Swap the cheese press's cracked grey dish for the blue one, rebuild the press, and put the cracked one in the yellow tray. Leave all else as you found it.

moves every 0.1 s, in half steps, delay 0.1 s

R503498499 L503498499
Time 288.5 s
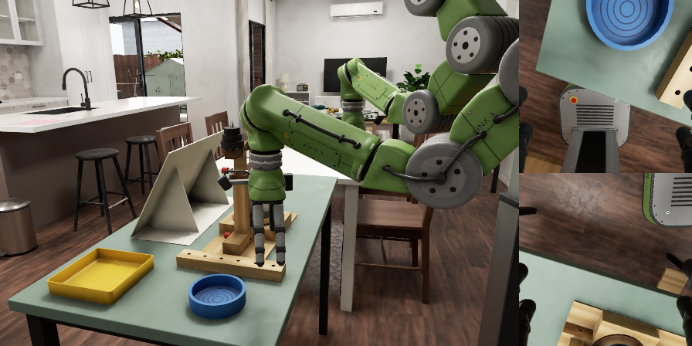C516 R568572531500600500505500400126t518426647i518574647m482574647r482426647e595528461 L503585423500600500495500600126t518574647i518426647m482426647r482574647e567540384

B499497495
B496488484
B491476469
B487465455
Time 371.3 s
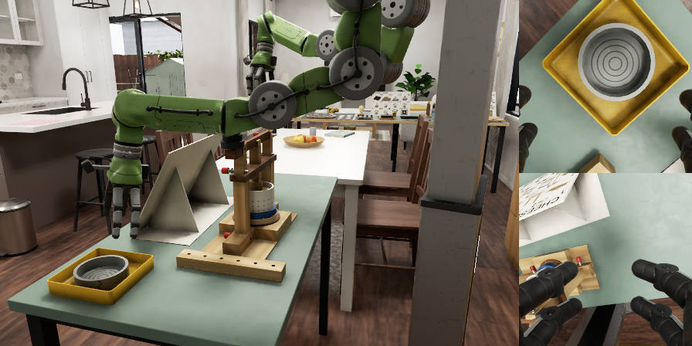C516 R501526609485597479554526580045t518470647i518530647m482530647r482470646e562487569 L420586454482598490453500588125t518570646i518429646m482429647r482571647e508521452

hold
hold
hold
L504496500
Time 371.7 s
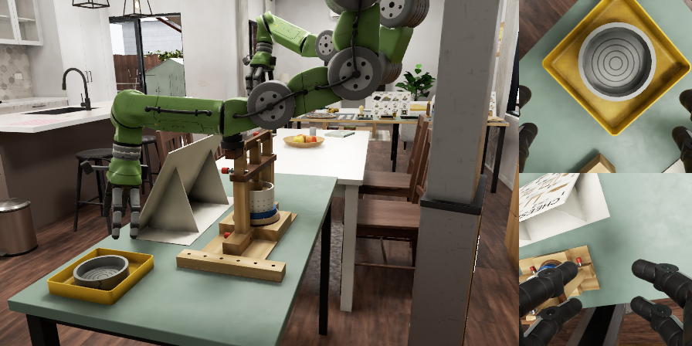C516 R501526609485597479554526580045t518470647i518530647m482530647r482470646e562487569 L419586454482598490453500588125t518570646i518429646m482429647r482571647e508521452

L504496500
L503498499
hold
hold
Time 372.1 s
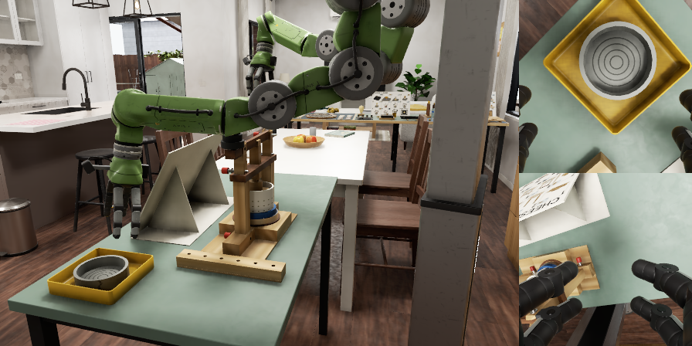C516 R501526609485597479554526580045t518470647i518530647m482530647r482470646e562487569 L420586454482598490453500588125t518570646i518429646m482429647r482571647e508521452

hold
hold
hold
hold
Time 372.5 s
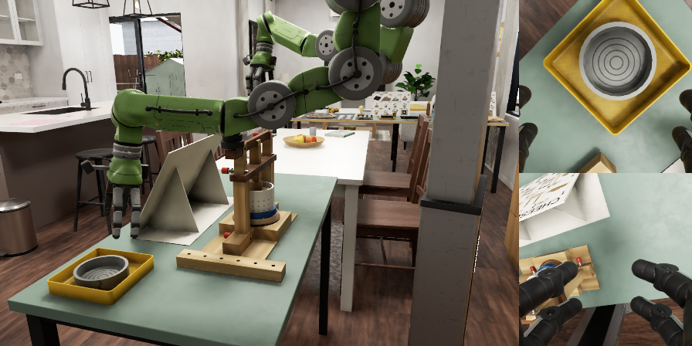C516 R501526609485597479554526580045t518470647i518530647m482530647r482470646e562487569 L420586454482598490453500588125t518570646i518429646m482429647r482571647e508521452

hold
hold
hold
hold
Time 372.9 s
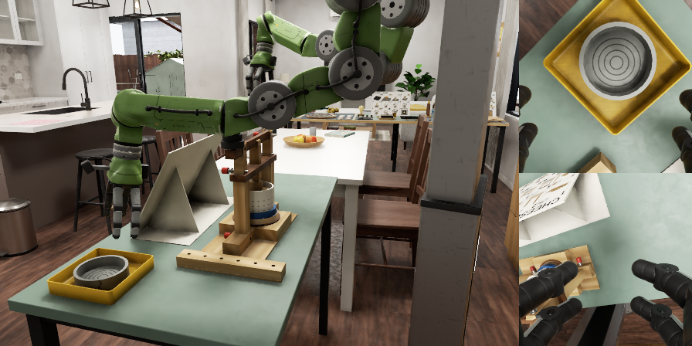C516 R501526609485597479554526580045t518470647i518530647m482530647r482470646e562487569 L420586454482598490453500588125t518570646i518429646m482429647r482571647e508521452

done
